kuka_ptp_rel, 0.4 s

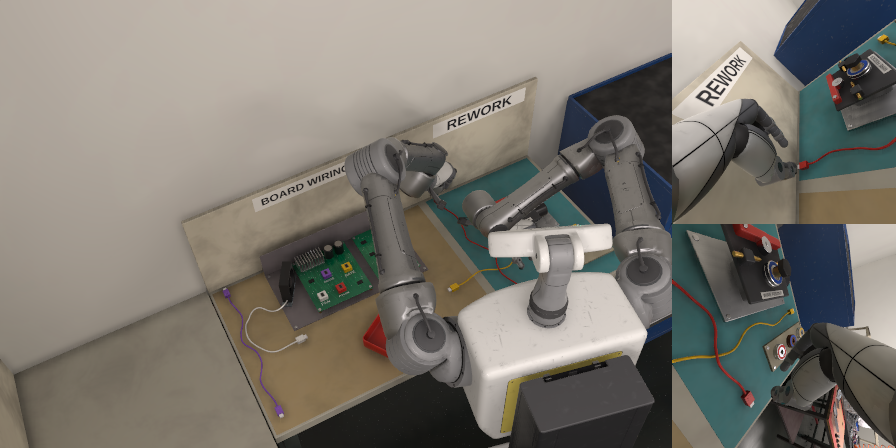R joints 88 39 -103 119 92 -101 145, 470 -175 85, -52 -15 -84, 47 -87 -14, 15, tips 15 29 134, 17 73 135, 7 47 80, -11 43 72. L joints 110 23 -129 78 -155 5 -83, 738 -32 126, 28 -3 -96, -54 82 -18, 15, tips 15 -29 134, 17 -72 135, 7 -47 80, -10 -43 71. Torso joints 733. Base. Camera -628 442 1690, 65 -8 -76, -23 -97 -10

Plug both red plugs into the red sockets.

R: PTP_REL {A1 3.75, A2 -8.19, A3 -7.19, A4 -8.77, A5 12.37, A6 2.31, A7 1.64}
R: GRIP(14.8)
L: PTP_REL {A1 -3.40, A2 -8.16, A3 -3.47, A4 -10.34, A5 8.77, A6 0.24, A7 -21.01}
SET_torso({t1 -5.9})
